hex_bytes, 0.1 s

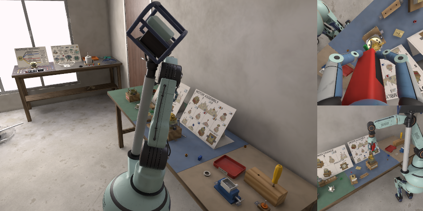R 69 568 1274, 3 100 -3, 60 1 80, 39, tips 0 -28 145, 20 12 144, -26 16 146. Base. Camera 865, 0 43 90, 100 -1 0

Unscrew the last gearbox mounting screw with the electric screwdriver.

800800800800800800D45800800800800800800800800800800800800
